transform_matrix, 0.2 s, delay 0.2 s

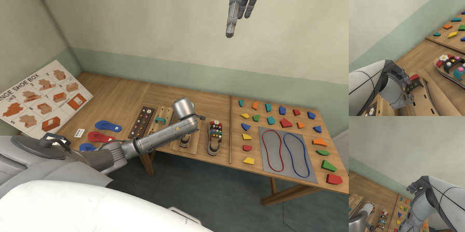R 545 69 623, 0 0 -100, 100 0 0, 104, tips 9 -10 133, 25 112 135, 7 113 135, -11 113 131. L 608 164 107, 0 0 -100, -98 -18 0, 26, tips 15 -30 134, 26 -71 136, 7 -72 135, -11 -44 71. Base. Head 24 52. Camera 125 32 762, 56 25 -79, 41 -91 0
right matrix: -0.001 1.000 -0.002 0.545 1.000 0.001 -0.002 0.069 -0.002 -0.002 -1.000 0.623; gripper: 0.104; thumb: 0.009 -0.010 0.133; index: 0.025 0.112 0.135; middle: 0.007 0.113 0.135; ring: -0.011 0.113 0.131
left matrix: 0.178 -0.984 0.004 0.608 -0.984 -0.178 -0.002 0.164 0.002 -0.004 -1.000 0.107; gripper: 0.026; thumb: 0.015 -0.030 0.134; index: 0.026 -0.071 0.136; middle: 0.007 -0.072 0.135; ring: -0.011 -0.044 0.071
base: 0.000 0.000 0.000
head: 0.422 0.902

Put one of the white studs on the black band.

right matrix: 0.000 1.000 -0.004 0.546 1.000 0.000 -0.002 0.069 -0.002 -0.004 -1.000 0.622
left matrix: 0.179 -0.984 0.002 0.607 -0.984 -0.179 0.000 0.164 0.001 -0.001 -1.000 0.110; thumb: 0.015 -0.029 0.134; index: 0.026 -0.071 0.135; ring: -0.011 -0.043 0.071
